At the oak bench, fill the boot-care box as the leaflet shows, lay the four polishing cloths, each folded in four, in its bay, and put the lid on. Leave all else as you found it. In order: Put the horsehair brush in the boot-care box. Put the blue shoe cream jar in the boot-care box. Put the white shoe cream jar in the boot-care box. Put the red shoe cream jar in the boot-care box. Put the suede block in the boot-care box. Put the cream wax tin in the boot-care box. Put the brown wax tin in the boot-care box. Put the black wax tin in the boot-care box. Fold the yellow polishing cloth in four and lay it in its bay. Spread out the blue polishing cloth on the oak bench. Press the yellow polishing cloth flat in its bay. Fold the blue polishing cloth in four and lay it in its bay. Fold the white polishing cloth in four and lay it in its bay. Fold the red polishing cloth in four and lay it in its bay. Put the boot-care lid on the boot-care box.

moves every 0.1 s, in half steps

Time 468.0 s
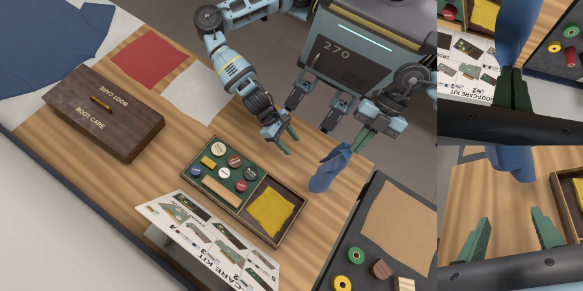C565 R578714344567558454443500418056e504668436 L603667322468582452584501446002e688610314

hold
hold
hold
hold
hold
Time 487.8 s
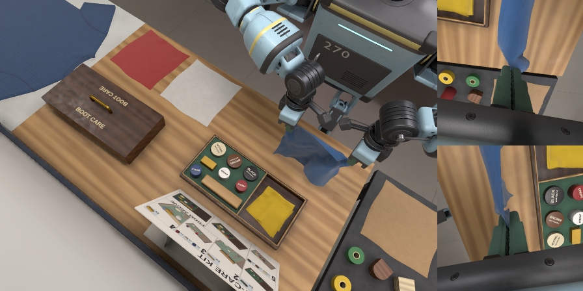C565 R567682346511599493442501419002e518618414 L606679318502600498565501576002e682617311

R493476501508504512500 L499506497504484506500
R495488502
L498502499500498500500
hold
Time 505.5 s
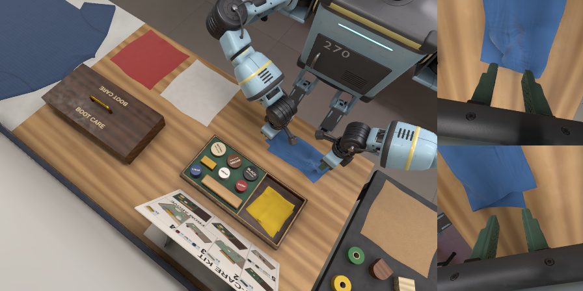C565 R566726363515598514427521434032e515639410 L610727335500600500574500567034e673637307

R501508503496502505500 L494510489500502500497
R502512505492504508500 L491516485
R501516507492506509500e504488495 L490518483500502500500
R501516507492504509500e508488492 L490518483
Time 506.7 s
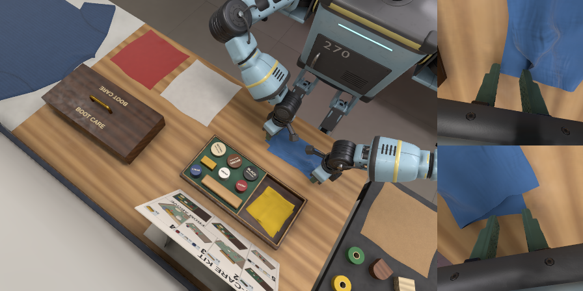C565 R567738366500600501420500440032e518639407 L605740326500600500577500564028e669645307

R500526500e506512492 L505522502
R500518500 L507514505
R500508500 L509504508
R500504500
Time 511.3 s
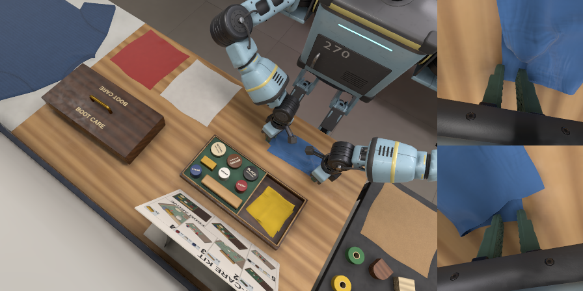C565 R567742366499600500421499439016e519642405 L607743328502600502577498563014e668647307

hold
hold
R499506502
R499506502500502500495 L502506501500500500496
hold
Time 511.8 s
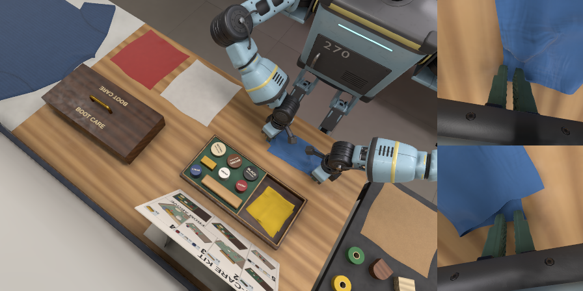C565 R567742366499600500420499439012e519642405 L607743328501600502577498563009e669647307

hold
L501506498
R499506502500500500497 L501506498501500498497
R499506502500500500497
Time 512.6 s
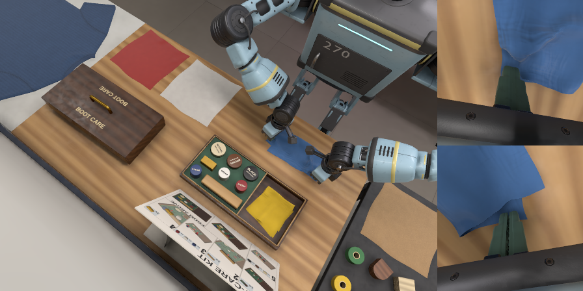C565 R567742366499600500420499440001e519642405 L607743328501600502577498563000e669647307

hold
L501506498
hold
hold
hold
hold
hold
hold
hold
hold
hold
hold
hold
L501508498
hold
L501506498
R498508499
hold
R498506499
hold
hold
hold
hold
hold
hold
hold
hold
hold
hold
hold
hold
hold
L501508498
hold
L501506498
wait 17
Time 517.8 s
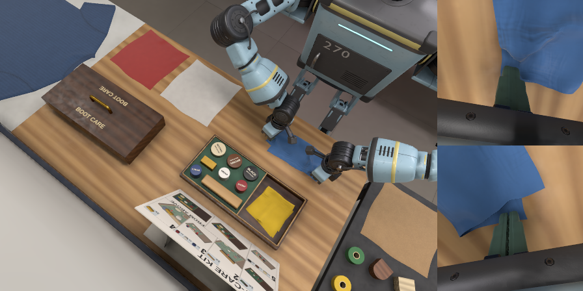C565 R567742366499600500420499439001e519642405 L607743328501600502577498563000e669647307

R497490501500500500506 L500490500500498500510
R497472503500498500510 L498472499501500498500
R492462509496488498500 L492464503500510500500
R485466520495478498506 L489468510500520500507
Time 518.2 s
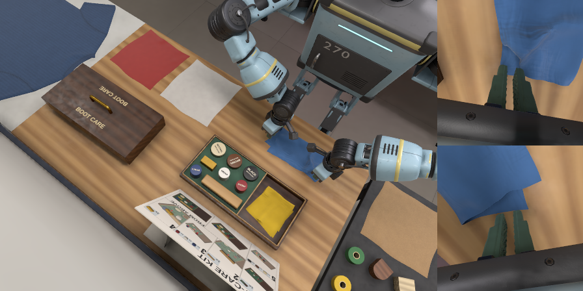C565 R566737367500600499423499436011e517638408 L606738328501600502579498561010e670644307

R478472525493470497500e467486547 L487476514503526499500
R476476529493468497506e460500557 L483480514504530500506
R475478528493466497500e461498559 L482482512503530499500
R475478528493466497506 L482484512503530499506
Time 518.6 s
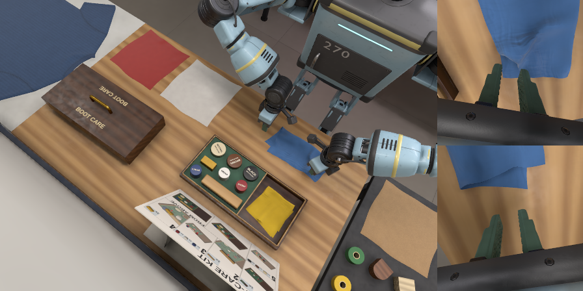C565 R560731374503600493443496418029e509636419 L603732331503600503591496540029e667642308

R475478528493466497500e469496561 L483484514504528500500
R476478529493466497505e469508567 L483484514504528500505
R477482527493466497500e475506561 L479488517503530499500
R480488526494466499500e479500554 L475492517504530500500
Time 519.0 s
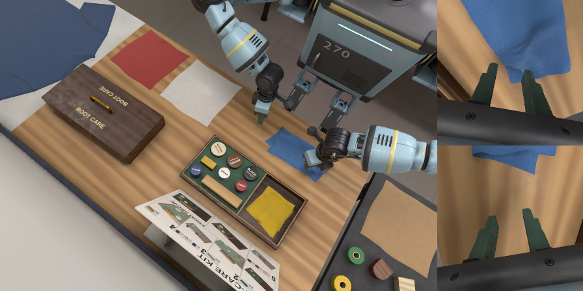C565 R555726380508599488466492406034e503636433 L598729335504600505598495519034e663641309

R482492521495466502500e486508542 L469496521506530501500
R486496518495466502504e487516540 L465500524506530501504
R486498516494466504500e489510535 L464502523506528501500
R488500519494466504500 L465506526506528501500
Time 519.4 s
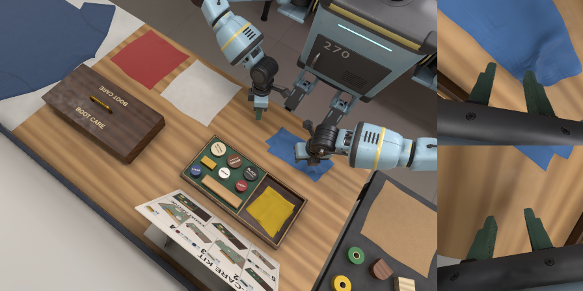C565 R552725384508599486492487401038e500638442 L591729340506599509600495496038e656643311

R488498517494466504500 L463502525506528501500
R488498517497466503503e493504532 L463504525508530501503
R487498514496466505500e493508532 L464504523508530501500
R487500514494466504500e494512534 L465504524506528501500
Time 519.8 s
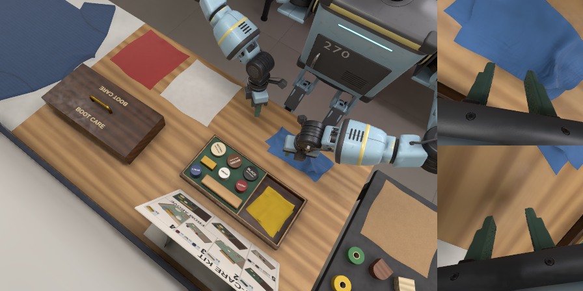C565 R549725388509598485518483403041e499639449 L583730346508599514596496473041e648646314

R486500516494466504500 L463502525505528502500
R488498517495466502504 L463502525505530502504
R488498517495466502500e497510536 L464504523506530501500e461512524
R486500516494466504500e497518538 L465504524506528501500e461510524
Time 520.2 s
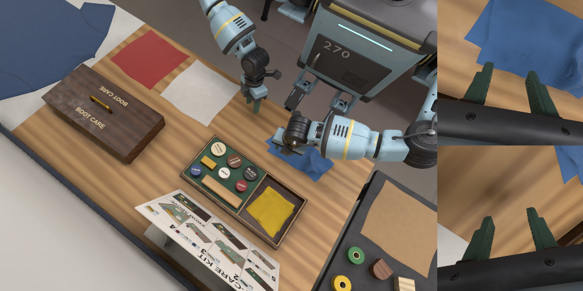C565 R547724391511598484540480411045e498641457 L576730351510598516589498455045e639650319

R490500513496472505500e498514530 L471502520506522501500e471510520
R494498508497482503500e499504517 L481502514504516500500
R498498504497490501500 L489500504502508501500
hold
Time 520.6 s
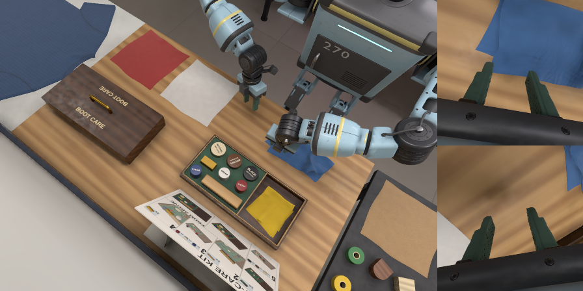C565 R545725393512598483554479418045e498643462 L571731354512598518583500444045e634652322

hold
L500500500
L500502500
L500510500
L501518498
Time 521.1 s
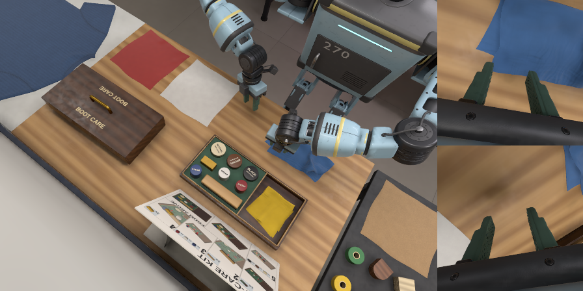C565 R545724393512598483554479419045e498642462 L571732354512598518583500444045e634652322

L502526496
L502532496
L502536496
L499532497
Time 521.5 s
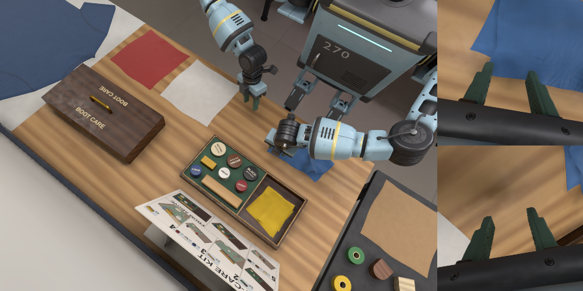C565 R545724393512598483554479419045e498642462 L572738353512598518583500444045e634656323

L499526497e495510507
L501520498
hold
hold
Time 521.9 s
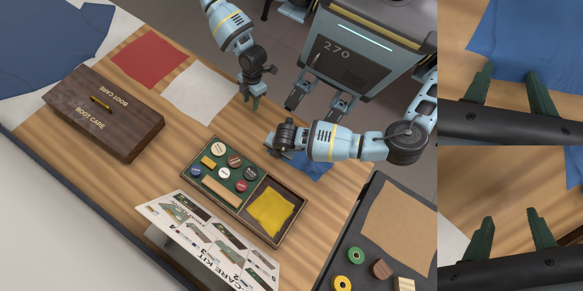C565 R545724393512598483554479419045e498642462 L571742353512598518583500444045e634658324

L500502500
hold
hold
L500504500
hold
L502506501
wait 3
L500504500
hold
R498500499
hold
hold
R500500500
hold
L502506501
L502506501500500500496
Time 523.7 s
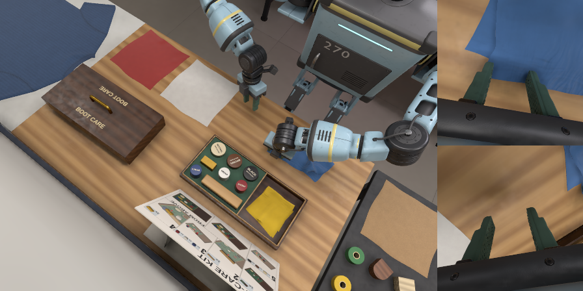C565 R545724393512598483554479419045e498642462 L571742353511598517583500444045e634658324

hold
hold
L500504500
L500506500500500500494
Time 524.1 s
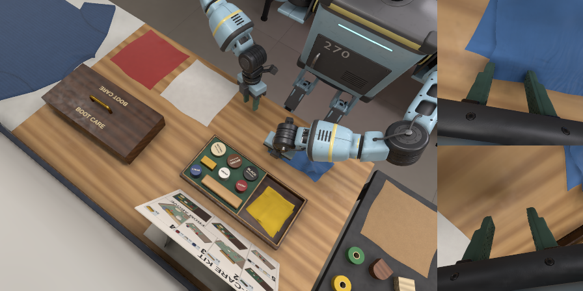C565 R545724393512598483554479419045e498642462 L571742353511598517583500444041e634658324

hold
L502504501500500500495
hold
L500506500500500500495
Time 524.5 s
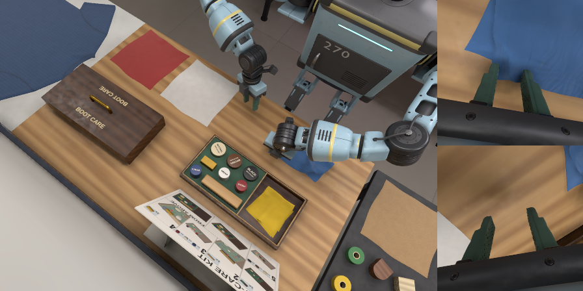C565 R545724393512598483554479419045e498642462 L571742353511598517583500444031e634658324

hold
L502506501501500498495
hold
L502506501500500500495
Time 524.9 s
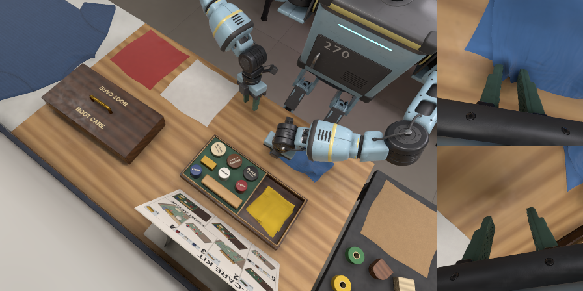C565 R545724393512598483554479419045e498642462 L571742353512598517583500444021e634658324

hold
L502506501500500500495
hold
L500504500501500498494
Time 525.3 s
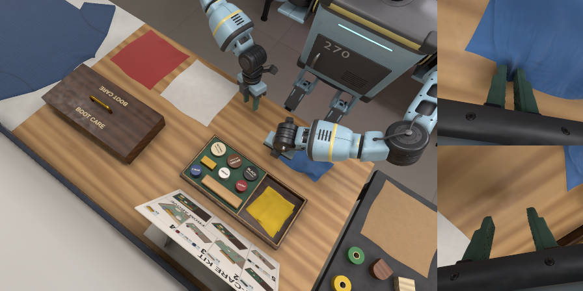C565 R545724393512598483554479419045e498642462 L571742353511598517583500444011e634658324

L500506500501500498494
hold
L502506501
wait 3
L500504500
hold
L502506501
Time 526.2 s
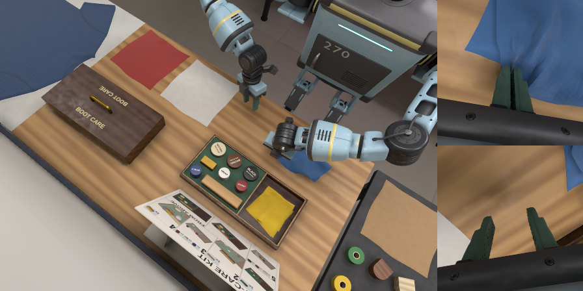C565 R545724393512598483554479419045e498642462 L571742353512598517583500444003e634658324

hold
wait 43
R501502492 L506494501501494503500
R505504485500498500500 L510480502500486504500
R510504476500496500500 L514466502499480508500
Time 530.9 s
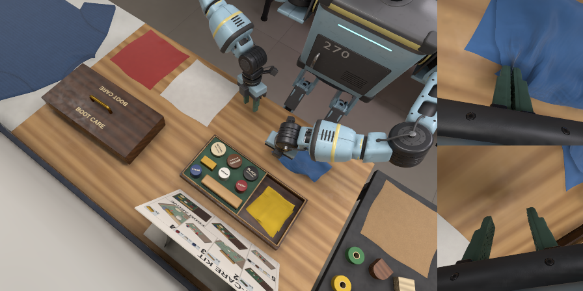C565 R545725392512598483554479419045e498642460 L572740353509598518585502448002e636657322

R514506473502496501500 L519458502499478508500
R515508471501496503500 L522464501503474508500
R516508474503496503500 L522476501506472507500e541478476
R518506473505496504500 L523484501507472505500
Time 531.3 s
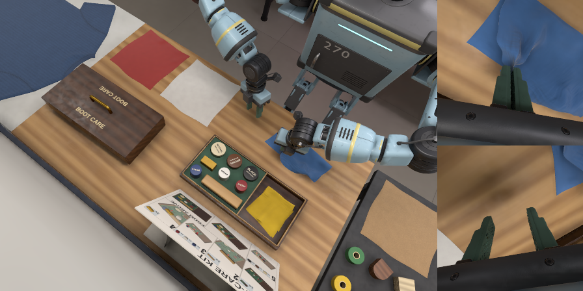C565 R549726386511598484557481420045e498642450 L577733353499598520593508465002e645651316

R520506474505496504500 L523486501509472504500
R521508477507496505500 L525490502509472504500
R522506475507498505500 L525490502509472504500
R522506475505498504500 L525488502509472504500
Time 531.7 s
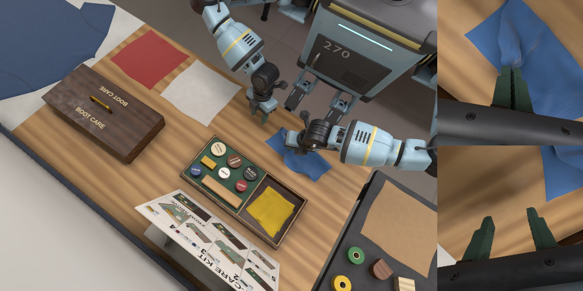C565 R553727380508599489560486421045e501642437 L582730353492597524598512484002e654650311

R522508475505496504500 L525490502509474504500
R522508475507496505500 L525490502509472504500
R522506475507498505500 L525490502509472504500e542490488
R522506475505498504500 L526490500509472504500
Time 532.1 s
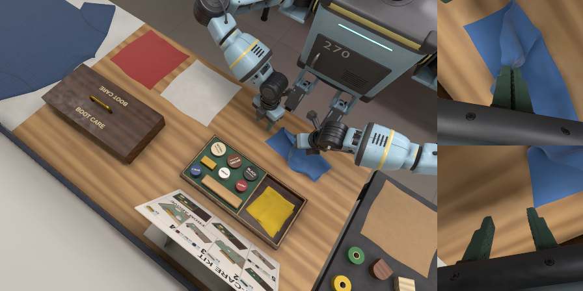C565 R557729375505600494562492422045e505643426 L587728354484594529599515506002e664649308

R520506474505496504500 L526488500507472503500
R520506474507496505500 L525490502509472504500
R520506474507496505500 L523490501508474506500
R518506479e522498464 L522492501507478503500
